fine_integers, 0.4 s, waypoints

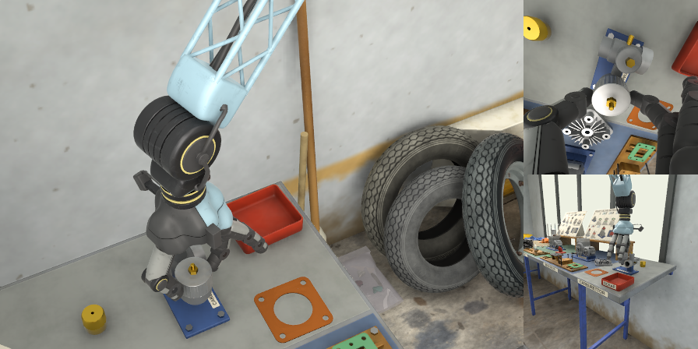R 771 -152 96, -1 0 -100, -84 -54 0, 48, tips 0 -36 175, 30 109 170, 0 35 178, -30 108 169. Camera 803 567 1045, -13 -68 -72, -98 19 -1
77080,-15180,9603,27528,-15122,-86,4781,0,-3616,17543,3034,10850,16986,0,3495,17758,-3034,10779,16936

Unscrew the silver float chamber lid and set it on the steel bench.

77101,-15224,9611,31063,-4877,28,4888,0,-3717,17546,3034,11035,16823,0,3639,17781,-3034,11099,16749
